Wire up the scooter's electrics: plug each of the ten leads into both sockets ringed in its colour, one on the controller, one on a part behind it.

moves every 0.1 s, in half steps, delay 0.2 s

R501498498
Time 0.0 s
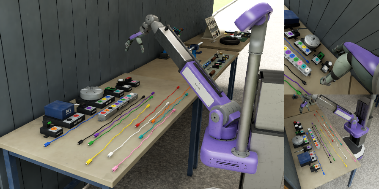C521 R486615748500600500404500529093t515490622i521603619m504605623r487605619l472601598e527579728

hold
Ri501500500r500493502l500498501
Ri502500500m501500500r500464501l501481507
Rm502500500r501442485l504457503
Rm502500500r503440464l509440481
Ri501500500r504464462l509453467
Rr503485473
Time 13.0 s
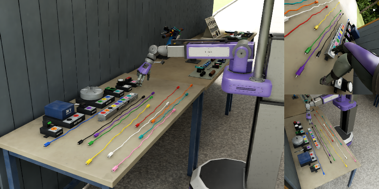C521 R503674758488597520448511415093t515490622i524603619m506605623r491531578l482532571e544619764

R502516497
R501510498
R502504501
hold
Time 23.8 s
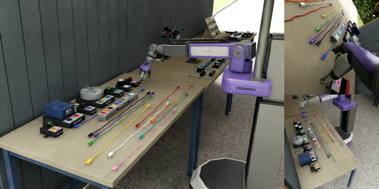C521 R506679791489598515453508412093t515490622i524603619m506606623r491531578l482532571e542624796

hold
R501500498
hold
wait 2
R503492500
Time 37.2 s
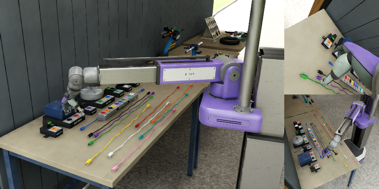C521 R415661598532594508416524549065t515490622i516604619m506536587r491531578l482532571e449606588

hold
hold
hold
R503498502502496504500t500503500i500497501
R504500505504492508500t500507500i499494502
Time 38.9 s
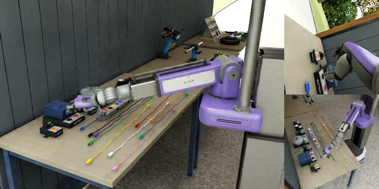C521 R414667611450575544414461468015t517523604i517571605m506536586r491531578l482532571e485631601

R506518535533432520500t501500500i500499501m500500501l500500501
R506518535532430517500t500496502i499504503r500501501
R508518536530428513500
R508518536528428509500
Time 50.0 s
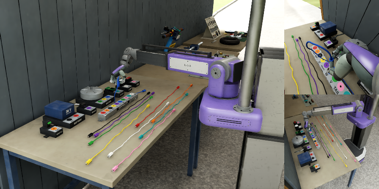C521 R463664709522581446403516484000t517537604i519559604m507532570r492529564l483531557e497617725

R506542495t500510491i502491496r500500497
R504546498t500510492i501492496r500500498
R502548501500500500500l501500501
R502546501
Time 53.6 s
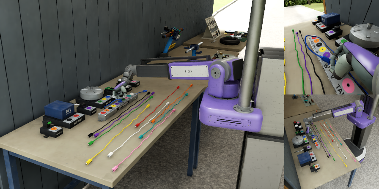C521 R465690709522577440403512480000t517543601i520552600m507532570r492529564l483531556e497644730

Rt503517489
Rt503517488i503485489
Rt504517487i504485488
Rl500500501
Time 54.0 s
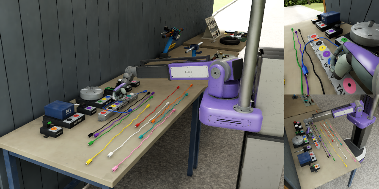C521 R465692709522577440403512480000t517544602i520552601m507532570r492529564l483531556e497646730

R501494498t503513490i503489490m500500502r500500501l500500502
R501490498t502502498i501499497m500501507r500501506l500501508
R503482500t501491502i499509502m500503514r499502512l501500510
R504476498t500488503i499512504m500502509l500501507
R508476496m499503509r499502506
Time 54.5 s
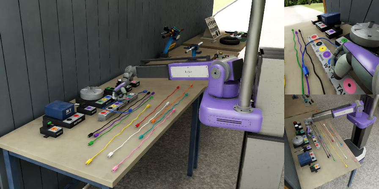C521 R465690709522577440403512480000t517543602i520553601m507533575r492529568l482531561e497645729

R512482494t500495501r500501503l500501502
R519490492t500499500i499501500l500501505
R525494491i499499500
R529494489506494505500t500501500
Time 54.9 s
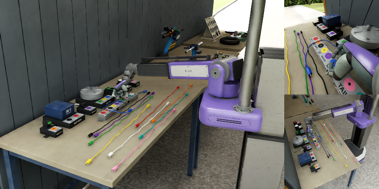C521 R467686708522577440403512480003t517532605i519564605m506536586r491531577l482532567e498641729

R531494486513488513500
R531494486523478523500
R531494486532468530500
R527494488535464530500
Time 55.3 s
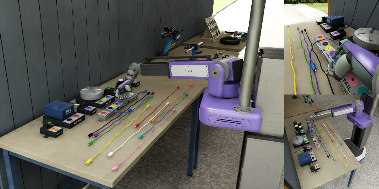C521 R472686706521582446404508475002t517533604i518563605m506536586r491531578l482532570e504640725

R516494492523476520500
R507496498
R503498500502500501500
hold
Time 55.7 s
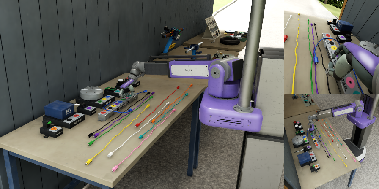C521 R476685705514593466410497457002t518533604i518563605m506536586r491531578l482532570e510636719

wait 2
R500500500
hold
R498500499
hold
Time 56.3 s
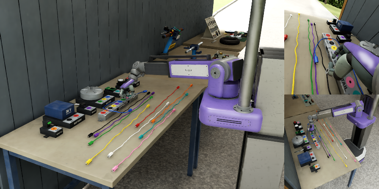C521 R477685705513593466410497457002t518533604i518563605m506536586r491531578l482532570e510635718

hold
R494498508503504502500
R487498517509508505500t500501500
R484498521511510506500
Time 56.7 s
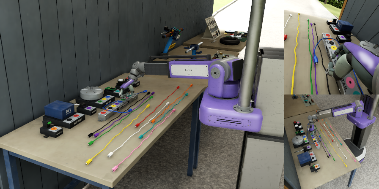C521 R476686705513593466410498457002t518533604i518563605m506536586r491531578l482532570e510636718

R485498519511508506500
R490498513
R496498505502502501500
hold
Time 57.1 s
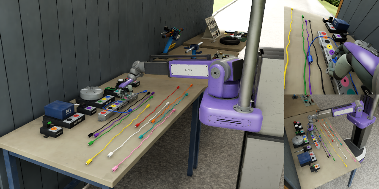C521 R473686709508596472407497462001t517534605i518563605m506536586r491531578l482532570e510635718

hold
hold
hold
R501498498
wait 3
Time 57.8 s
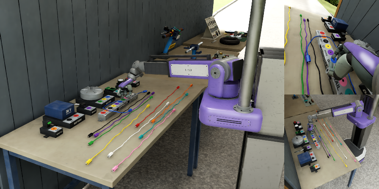C521 R472686709508596472407497463001t517534604i518563605m506536586r491531578l482532570e509634719

R503494500
R504488498502500501500
R506482495505494504500
R512480491511484509500
R523488483523468515500
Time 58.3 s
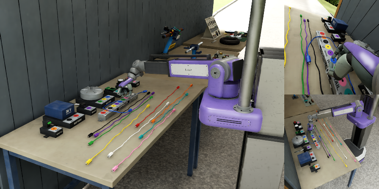C521 R472684709507596473407496463001t517534604i518563605m506536586r491531578l482532570e510634718

R535498474536452522500
R542508472542442524500
R541514473539442525500
R531520479531456519500
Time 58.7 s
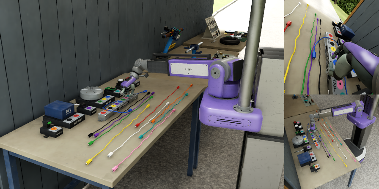C521 R478683706499600493421495439001t517534604i518563605m506536586r491531578l482532570e514630713

R519522485520472513500
R508518493509486505500
R503510500
R502504501
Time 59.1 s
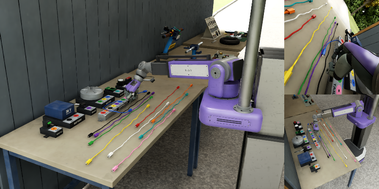C521 R483687703485598510442500419001t517534604i518563605m506536586r491531578l482532570e520632705

hold
hold
R500508500
R500520500499500502500
R500532500
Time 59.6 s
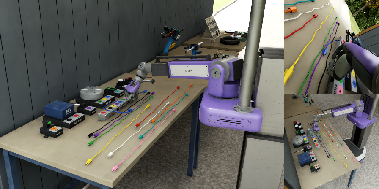C521 R483688703486598510443500418001t517534604i518563605m506536586r491531578l482532570e520633705

R500538500
R501538498
R501534498
R500526500
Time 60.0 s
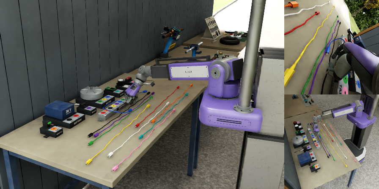C521 R483694703485598510443500418001t517534604i518563605m506536586r491531578l482532570e520638705

R503518500
R505510496
R509506495
R516504489t500500499i500501501
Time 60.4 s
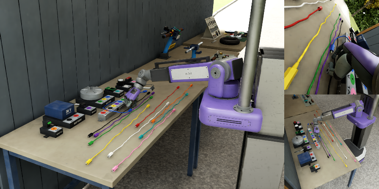C521 R482700703485598510443499418001t517534604i518563604m506536586r491531578l482532570e519643705

R522504484t500503499i500499500m500500499r500499498l501500500
R526504482t501505498i501496499m501498496r500499496l501499497
R526504482t501505498i501495499l501499496
R527502481t500502499i500497500m500498496r500499496l501499496
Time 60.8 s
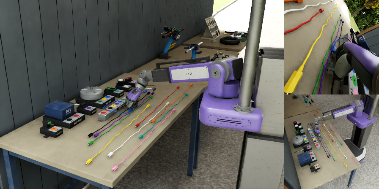C521 R485700701485598510442499418000t517535603i519561603m506536586r491531578l482532570e522643703

R527500481t500499500i499501501m500498496r500499496l501499496
R527500481t500501501i500501502m500499496r500499496l501500496
R525500484t500499502i499502503r500499496l500501499
R520500487m500501501r500500499l500501502
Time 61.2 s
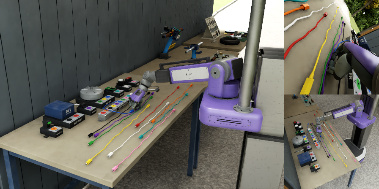C521 R491701697485598510443499418000t518539602i519556601m507533581r492530574l483531564e527643700

R512500491t500500501i500501502m500502503r500501502l500501505
R504492498i500501501m500502504r500501503
R496482505m500501504r500501502l500501504
R491466508r500500501
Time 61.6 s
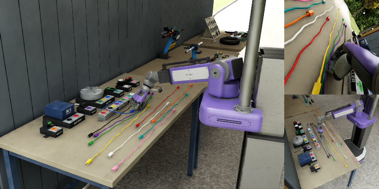C521 R494700695485598510443499418000t517539603i519557603m507534580r492530573l483531564e531643697

R491454505t500496500i499503501m499501503r500501503l500500504
R495444504t500495501i499504501m499501503l500500504
R499444502t500495500i499504501
R502454501m500501501l500501501
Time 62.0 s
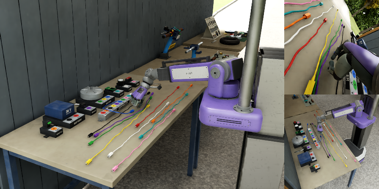C521 R493694696485598510443500418000t518538604i519558604m507535584r492531576l483532568e530638698

R502468501t500499500
hold
R500494500
hold
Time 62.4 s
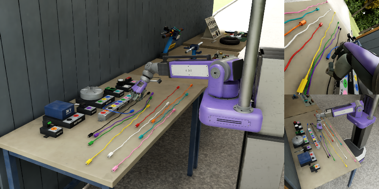C521 R493685696485598510443500418001t518533604i518562605m506536586r492532578l482532570e530630698

hold
R500500497500504493500t500498500i500502500
R500498497504508485500t500495501i499505501
R495498496508516476500t500493500i499506500
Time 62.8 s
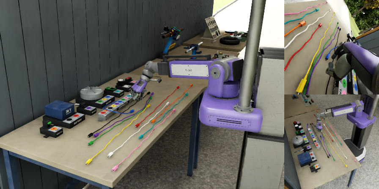C521 R493684696486598510442500418001t518533604i518562605m506537586r492532578l482532570e530629698

R492496494514526465500
R489496491521538456500
R487494490531548450500
R487494487540556455500
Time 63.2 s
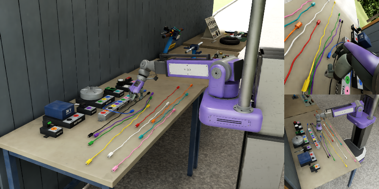C521 R492684695508598518433519428011t518527604i518568605m506537587r492532578l482532570e524626693

R487492487548560464500
R487492487555562477500
R487492487560562488500
R487492485566558500500
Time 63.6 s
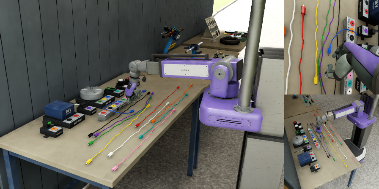C521 R491682694546582534423556470011t518526604i517568605m506537587r492532578l482532570e510622677

R488492486566552513500
R488492486569544525500
R488492486567536534500
R491494485561526539500
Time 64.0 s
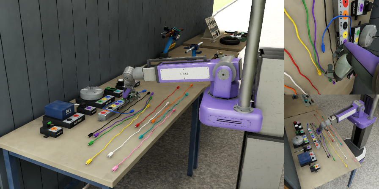C521 R489680691560566545420552530011t518526604i517568605m506537587r492532578l482532570e504625657

R491496488552516540500
R493498490540508536500
R495502494530504530500
R498510496518502519500
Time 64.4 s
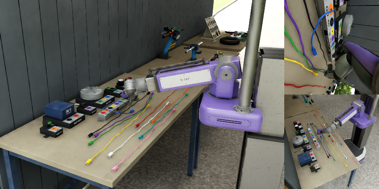C521 R486679689551560561419511557011t518526604i517568605m506537587r492532578l482532570e507634640

R501516498510502510500
R500516500
R502512501502500501500
hold
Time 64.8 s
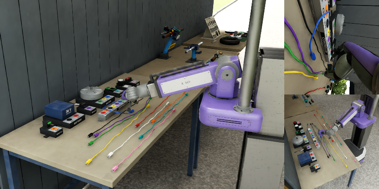C521 R485681688545559567419494559011t518526604i517568605m506537587r492532578l482532570e510641635

hold
hold
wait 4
R500510503t500504500i500497500
R500520503t500505498i501495498m500499499r500499498
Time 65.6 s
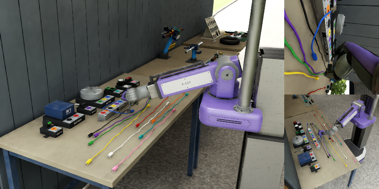C521 R485682688545559568419493559011t518526604i517568605m506537587r492532578l482532570e510643635

R502532501t500501500i500500501m500500501r499500500
R502540501t500500499i500498500m500500501
R500544503499502502500t500507498i501491497m500499498r500499497l501500498
R502544501t500500501i500499500m500501500r500500499l500500501
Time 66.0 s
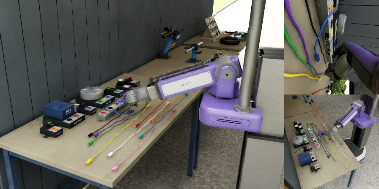C521 R485686689545558568419493559006t518530603i518565604m506536586r491531578l482532570e509646635

R502542501t500499501m500501501
R502536501i499505502r500500501
R502524501
R500516500
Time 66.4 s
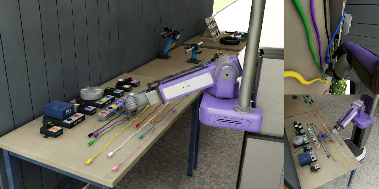C521 R485696689545559567420493559004t518531604i518563604m506537586r491532578l482532570e508654636

R502510501
Rt503499501
Rt504499501
Rt505499501
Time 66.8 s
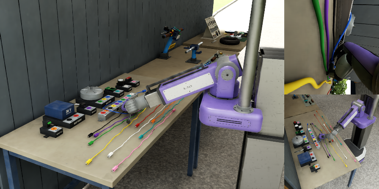C521 R485699688545559567420494560005t514531603i518565605m506537587r491531579l482532571e507657636

Rt504501501i500498500
R503504502t504504500i501495499
Rt503504500
Rt503504500i501495499
Rt503504500i501495499
hold
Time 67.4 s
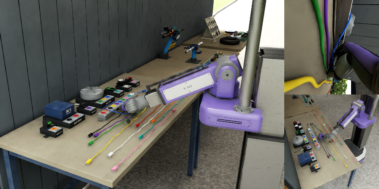C521 R485699688545559567420494560003t515532604i518562605m506537587r491531579l482532571e508656636

Rt503500499i500498499
Rt503504498i501496498m500499497r500499497l501500498
Rt503507497i501493496m500498496r500499496l502499496
Ri501492496m500498496r500499496
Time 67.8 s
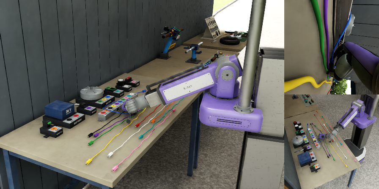C521 R485699689545559567420493560001t515533604i519561604m506537587r491531579l482532571e508656636

Rt503507497m500498496r500499496l502499496
Rm500498496r500499496l502499496
R500502503m500498496r500499496l501499496
Rm500499496r500499496l501499496
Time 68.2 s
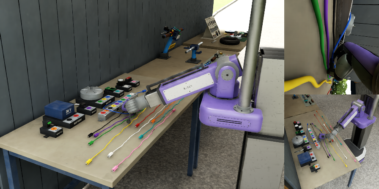C521 R485699689545559567420493560000t515534604i519560604m506534582r491530574l483531565e508657636

R500500503t504507496m500499496r500499496
R502490501m500499496r500499496l501500498
R502480501m500499496r500499496l500501498
R500472500m500499496r500499496
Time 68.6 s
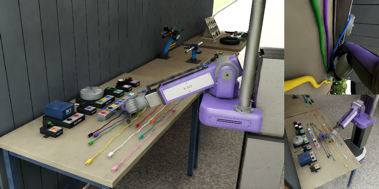C521 R485699689545559567420493560000t515535604i519560604m507533577r492529570l484529560e508656636

R500472500t500505497i501494498m500500496r500500496l500501499
R500482500t500503498i501496499
Rm500501500r500501499l500501501
R502498501m500501502r500501499l500500503
